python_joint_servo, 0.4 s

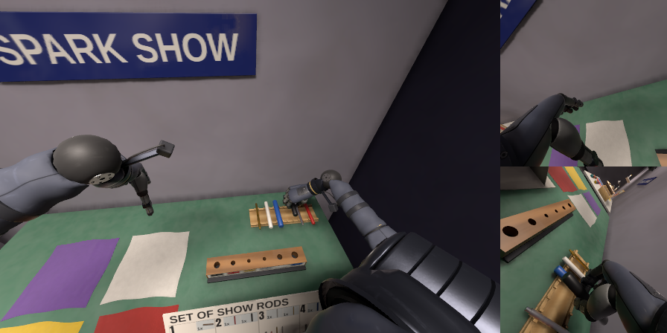R joints -7 43 18 91 78 -76 -85, 433 -453 916, 22 -10 -97, 41 91 0, 14, tips 17 31 124, 21 60 125, 5 61 125, -12 59 121, -27 58 109. L joints 89 28 -76 113 57 -97 79, 518 48 1204, 0 0 -100, -100 0 0, 96, tips 15 12 123, 21 -106 124, 4 -106 125, -13 -107 122, -28 -104 102. Torso joints 830. Base. Head -30 40. Camera 124 -43 1551, 66 -39 -64, -50 -86 0
right.servo_j([-0.125, 0.752, 0.308, 1.588, 1.356, -1.325, -1.486])
right.gripper.move(0.014)
right.move_thumb(0.017, 0.031, 0.124)
right.move_index(0.021, 0.060, 0.125)
right.move_middle(0.005, 0.061, 0.125)
right.move_ring(-0.012, 0.059, 0.121)
right.move_little(-0.027, 0.058, 0.109)
left.servo_j([1.555, 0.488, -1.330, 1.977, 1.002, -1.702, 1.379])
left.gripper.move(0.096)
left.move_thumb(0.015, 0.012, 0.123)
left.move_index(0.021, -0.106, 0.124)
left.move_middle(0.004, -0.106, 0.125)
left.move_ring(-0.013, -0.107, 0.122)
left.move_little(-0.028, -0.104, 0.102)
torso.move(0.830)
base.move(0.000, 0.000, 0.000)
head.move(-0.529, 0.699)

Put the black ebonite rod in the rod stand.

right.servo_j([-0.132, 0.771, 0.327, 1.626, 1.369, -1.348, -1.449])
right.gripper.move(0.000)
right.move_thumb(0.017, 0.058, 0.113)
right.move_index(0.020, 0.043, 0.118)
right.move_middle(0.005, 0.053, 0.122)
right.move_ring(-0.012, 0.056, 0.120)
